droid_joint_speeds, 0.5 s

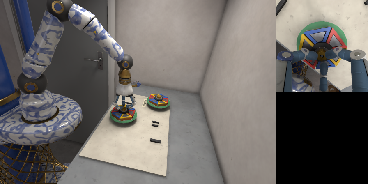R joints -34 21 -12 115 6 44 89, 432 163 82, 1 0 -100, 34 -94 0, 22, tips 0 -19 132, 18 5 132, -14 13 132. Torso joints 525. Base. Camera 624 -524 561, -15 87 -47, 97 21 8

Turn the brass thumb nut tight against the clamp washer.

[-0.06, -0.52, 0.02, 0.24, -0.23, -0.18, -0.24, 0.56, 0.000, -0.047, 0.027, 0.030, 0.028, 0.022, -0.040, 0.013, 0.023, 0.000, 0.000, 0.000, 0.000]
